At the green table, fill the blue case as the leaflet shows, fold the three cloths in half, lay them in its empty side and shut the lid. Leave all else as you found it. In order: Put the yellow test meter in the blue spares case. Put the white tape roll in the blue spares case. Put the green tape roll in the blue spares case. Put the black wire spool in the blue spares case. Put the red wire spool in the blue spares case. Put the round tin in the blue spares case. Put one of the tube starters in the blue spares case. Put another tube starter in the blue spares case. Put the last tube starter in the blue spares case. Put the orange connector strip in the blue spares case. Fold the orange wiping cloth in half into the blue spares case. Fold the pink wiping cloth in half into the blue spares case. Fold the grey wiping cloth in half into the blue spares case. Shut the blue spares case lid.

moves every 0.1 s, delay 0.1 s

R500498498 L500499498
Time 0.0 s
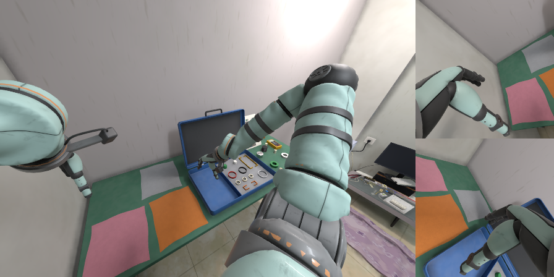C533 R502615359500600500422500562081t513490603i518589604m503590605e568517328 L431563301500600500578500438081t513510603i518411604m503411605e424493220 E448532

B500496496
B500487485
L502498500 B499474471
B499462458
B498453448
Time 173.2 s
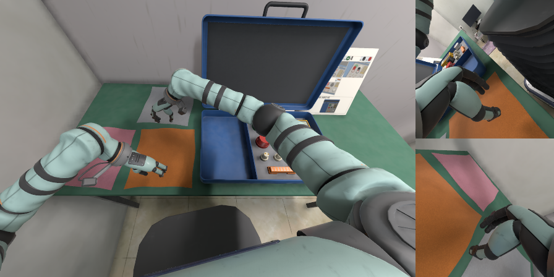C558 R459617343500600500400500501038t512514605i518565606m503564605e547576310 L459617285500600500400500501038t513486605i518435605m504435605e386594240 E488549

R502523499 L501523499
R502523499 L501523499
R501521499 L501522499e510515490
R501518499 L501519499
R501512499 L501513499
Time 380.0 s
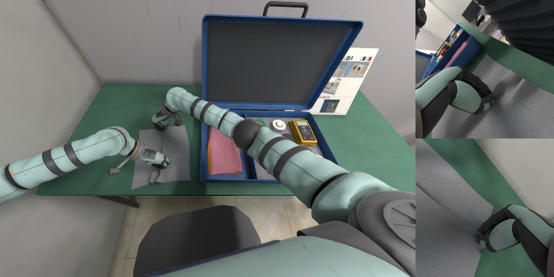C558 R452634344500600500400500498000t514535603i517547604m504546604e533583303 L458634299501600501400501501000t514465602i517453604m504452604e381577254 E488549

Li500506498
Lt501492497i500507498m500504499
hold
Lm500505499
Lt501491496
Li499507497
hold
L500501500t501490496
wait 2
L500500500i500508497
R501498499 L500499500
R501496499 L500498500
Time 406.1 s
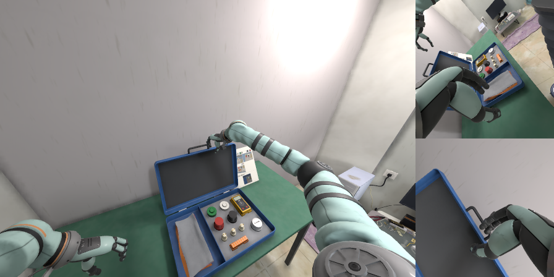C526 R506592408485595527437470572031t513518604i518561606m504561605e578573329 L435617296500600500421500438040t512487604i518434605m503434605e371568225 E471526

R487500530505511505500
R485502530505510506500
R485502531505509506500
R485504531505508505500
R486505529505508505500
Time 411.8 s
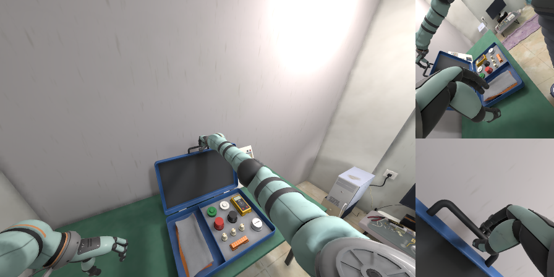C526 R491608440480588543462453580007t513528604i518547605m504547606e536574335 L435617296500600500421500438040t512487604i518434605m503434605e371568225 E471526

Rt500501500i500499500m500499499
Rt501508497i500495498m500497498
Rt502515494i499491495m500494497
Rt502519492i499488494m500492496
hold
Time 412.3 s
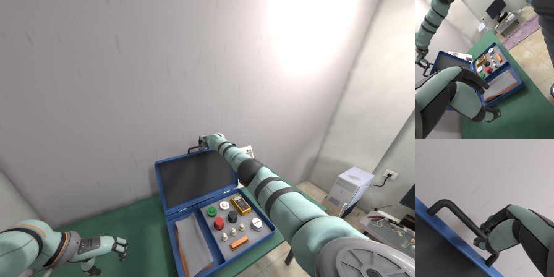C527 R491608440480588542462453580002t513531604i517545605m503545605e536574334 L435617296500600500421500438040t512487604i518434605m503434605e371568225 E471526

Rm501494497
Rt502517493
hold
hold
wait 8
R502494495
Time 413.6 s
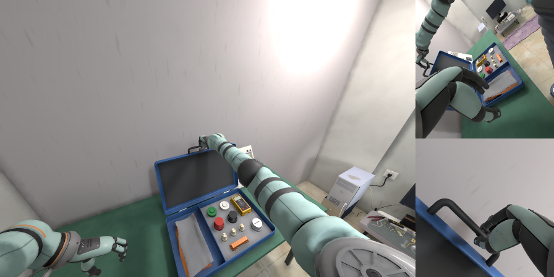C527 R491609440480588543462453580000t513531604i517544604m504544604e536574334 L435617296500600500421500438040t512487604i518434605m503434605e371568225 E471526

R503494493
R505492489501500501500
R506492485502500501500
R507492481502500501500e532510498
R508491480
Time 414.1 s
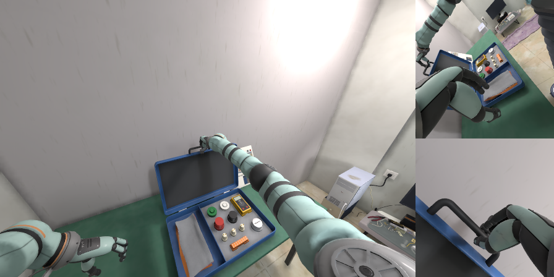C527 R493607435480587544463451579000t513531604i517544604m504544605e550580334 L435617295500600500421500438040t512487604i518434605m503434605e371568224 E471526

R509491479501500501500
R508490479502500502500
R508490480
R508491480502499501500
R508492479
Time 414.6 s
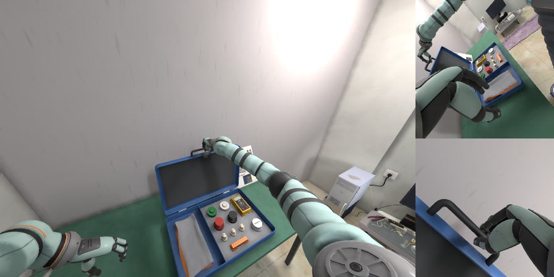C527 R498605425478585547464448577001t513530604i517544604m504544604e564586330 L435618296500600500421500438040t512487604i518434605m503434605e371568224 E471526

R508491479502500501500
R508492479502500501500
R508492479502500501500
R508493479
R508494480502500501500t502520492i499492496m500496498
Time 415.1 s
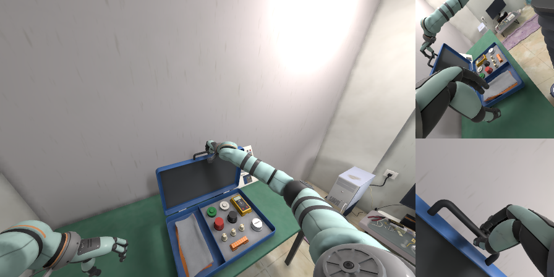C527 R502604415477583550465445576001t513529604i517543604m504543604e575590324 L435617295500600500421500438040t512487604i518434605m503434605e371568224 E471526

R507494479
R507494479501500501500
R507495481502500501500
R506494484
R504493487
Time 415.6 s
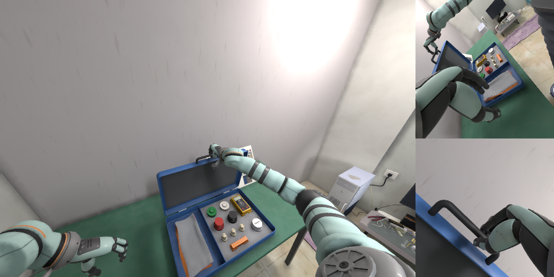C527 R506605407475581552466442574002t513529604i516543604m504543604e582594319 L435617295500600500421500438040t512487604i518434605m503434605e371568224 E471526

R502493491
R501493493
Re501497502
R500493495
hold
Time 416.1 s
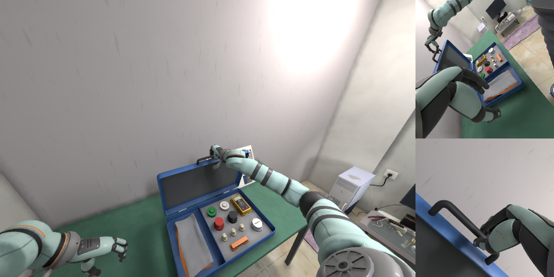C527 R507604405475581552466442574002t513529604i516543604m504543604e583593318 L435617295500600500421500438040t512487604i518434605m503434605e371568224 E471526

R500493495
R501494493
R502495490501500500500
R505497486
R507499481502499500500
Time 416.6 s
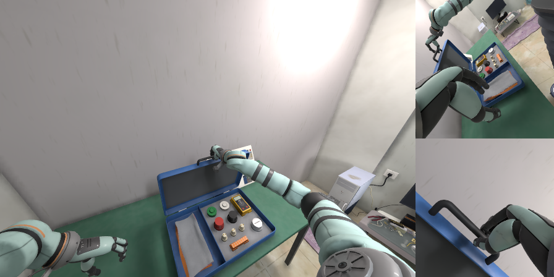C527 R508605403475581553466441573001t513529604i516543604m504543604e585595317 L435617295500600500421500438040t512487604i518434605m503434605e371568224 E471526

R509500477502499501500t503521491i501493497
R510502475502500501500
R510502475502500501500e513508484
R510502474502500501500e514507483
R510503474502500501500e513507482
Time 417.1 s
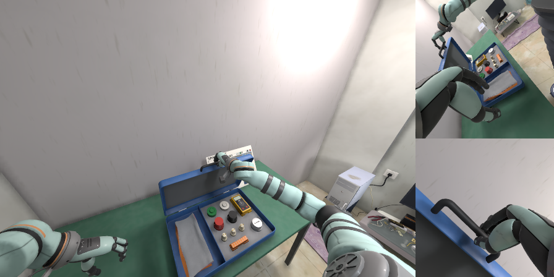C527 R513608392473578557466437570000t513531604i518543604m504543604e593600307 L435617296500600500421500438040t512487604i518434605m503434605e371568224 E471526

R510504474502500501500e512508481
R510504474503500501500e511509480
R510505474e510510480
R509506475502500500500e509509479
R509506475503500501500e509509478
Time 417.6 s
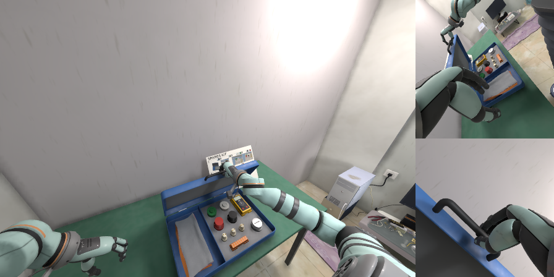C527 R519613380472575560468434567000t513532603i518543604m504543604e599605295 L435617296500600500421500438040t512487604i518434605m503434605e371568224 E471526

R509507475e508509476
R509508475502500501500e507510475
R509508475503500501500e505510474
R509509475502500501500e504510473
R509510476502500501500e503510472
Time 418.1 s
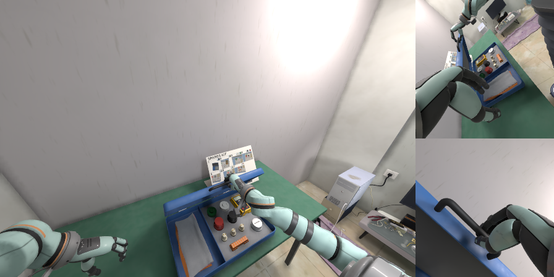C527 R524620369470571563469430564000t513533603i518543604m504543604e603612280 L435617296500600500421500438040t512487604i518434605m503434605e371568224 E471526

R509511476502500501500e501510471
R509511476502500501500e500510470
R508512477503500501500t504517493i499492497e498509470
R508513477
R508513477502499501500
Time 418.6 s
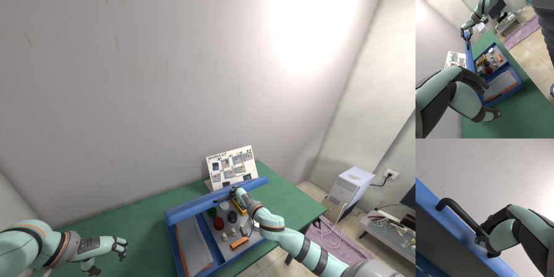C527 R529629359469568567471426561000t513533603i519543604m504543604e602617263 L435617296500600500421500438040t512487604i518434605m503434605e371568224 E471526

R507512480502500501500
R505510482502500501500
R503506486
R502502490
R501499492
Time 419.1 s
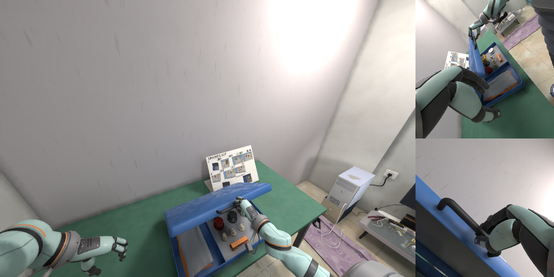C527 R532635354468565569472424559000t513533603i519543604m504543604e598621251 L435617296500600500421500438040t512487604i518434605m503434605e371568225 E471526

hold
hold
hold
R500498493
R501501491t504517492i498491496m500497499
R502505489501500501500
